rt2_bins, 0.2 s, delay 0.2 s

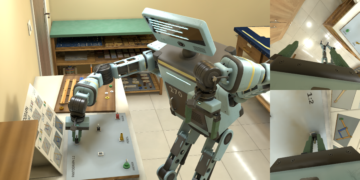R 630 -195 53, 4 -13 -99, 87 -48 10, 15. L 452 418 389, 0 0 -100, 0 -100 0, 110. Base. Camera 1245 1063 1067, -54 -70 -47, -79 61 1

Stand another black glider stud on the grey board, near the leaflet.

0 129 130 127 128 128 128 237 128 128 128 128 128 128 0 128 128 128
